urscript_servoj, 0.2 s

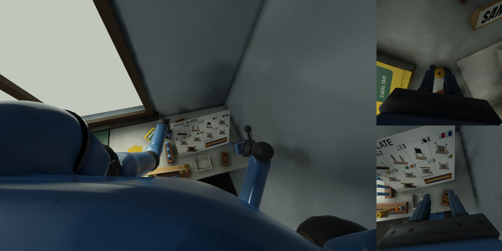R joints -2 -12 135 13 -96 156, 422 -154 305, 43 24 -87, 50 -87 1, 44. L joints 13 11 60 0 -71 161, 466 306 12, 0 0 -100, -10 -100 0, 25. Torso joints 837. Base. Camera 94 19 966, 48 14 -87, 29 -96 0
servoj([-0.0300, -0.2182, 2.3587, 0.2349, -1.6673, 2.7264]) # right
rq_move(136) # right
servoj([0.2316, 0.1976, 1.0468, 0.0045, -1.2467, 2.8130]) # left
rq_move(187) # left
set_torso([0.837])
set_base([0.000, 0.000, 0.0000])

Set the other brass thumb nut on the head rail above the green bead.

servoj([0.2318, 0.1960, 1.0535, 0.0052, -1.2522, 2.8123]) # left
rq_move(209) # left
set_base([0.000, 0.000, -0.0002])
